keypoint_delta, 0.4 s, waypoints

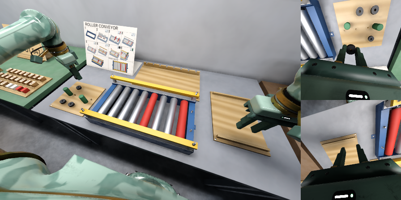R 320 313 134, 1 100 1, -95 1 30, 33. L -369 321 410, 0 100 1, -79 -1 61, 27. Base. Head 17 52. Camera 470, 0 78 62, 100 0 0

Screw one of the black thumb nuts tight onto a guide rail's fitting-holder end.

R500500500 L534475425507500492492499503 B500500500 E499500
